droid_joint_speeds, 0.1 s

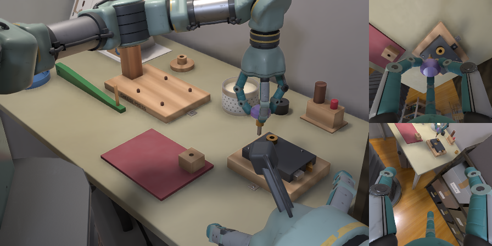R joints 60 46 -31 126 -113 98 -118, 429 -105 1062, 19 74 -65, 95 -30 -6, 142, tips 0 -82 147, 71 41 147, -71 41 147. L joints 72 54 -63 69 -141 121 -8, 546 443 873, -3 -9 -100, 94 35 -6, 38, tips 0 26 146, 23 -13 146, -24 -13 146. Torso joints 316. Base. Camera 285 -449 1448, 9 83 -55, 99 -13 -4

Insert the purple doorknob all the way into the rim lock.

[0.00, 0.00, 0.00, 0.01, 0.00, 0.00, 0.01, 0.00, 0.000, 0.000, 0.000, 0.000, 0.000, 0.000, 0.000, 0.000, 0.000, 0.00, -0.09, -0.01, -0.20, 0.01, -0.08, -0.07, 0.84, 0.000, 0.000, 0.000, 0.000, 0.000, 0.000, 0.000, 0.000, 0.000, 0.000, 0.000, 0.000, 0.00]
